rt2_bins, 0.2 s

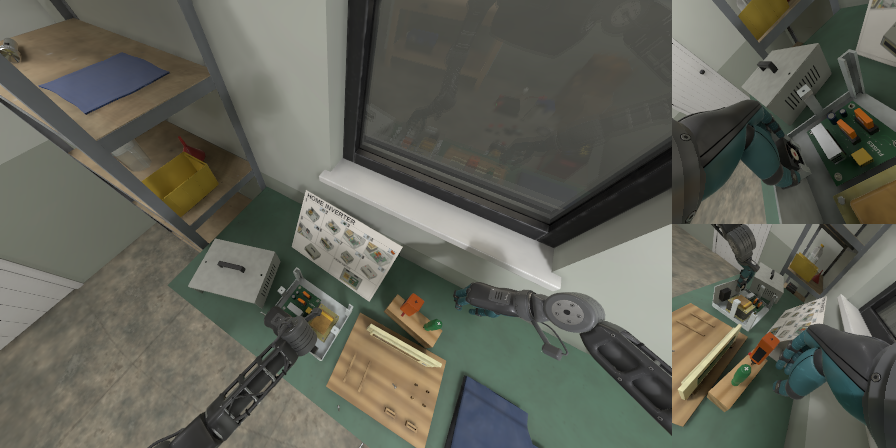R 418 -318 293, 0 0 -100, 35 94 0, 17, tips 15 30 125, 24 63 126, 6 63 125, -10 40 66. L 300 217 101, -7 4 -100, -38 -93 -1, 40, tips 15 -9 124, 15 -84 126, 6 -44 74, -10 -40 66. Base. Head 11 59. Camera 227 13 946, 51 10 -86, 20 -98 0

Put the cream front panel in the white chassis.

0 121 135 122 128 128 109 130 128 120 128 128 136 128 128 136 128 128 128 128 131 126 142 128 128 128 172 128 126 128 128 130 128 128 128 128 128 128 128 128 128 128 128 128
